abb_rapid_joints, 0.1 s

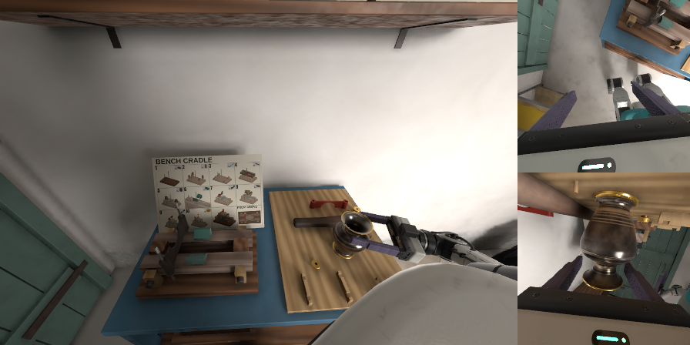R joints 131 134 -146 71 -19 85 61, 275 -495 135, 76 65 0, -65 76 0, 96. L joints 121 60 -86 128 -58 104 -107, 300 230 348, 0 0 -100, 0 -100 0, 128. Torso joints 353. Base. Head -33 35. Camera 144 -48 598, 68 -45 -58, -54 -84 0
T_ROB_R: MoveAbsJ [131.0,134.2,-145.6,71.4,-18.5,84.6,60.7], vmax, fine, tool0;
T_ROB_R: g_MoveTo 95.9;
T_ROB_L: MoveAbsJ [120.8,60.3,-86.2,128.4,-58.4,103.6,-107.5], vmax, fine, tool0;
T_ROB_L: g_MoveTo 128.0;
Set_torso [352.5];
Set_base [0.0,0.0,0.0];
Set_head [-33.0,35.2];

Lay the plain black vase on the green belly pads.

T_ROB_R: MoveAbsJ [130.9,134.4,-145.7,72.5,-18.6,83.6,60.8], vmax, fine, tool0;
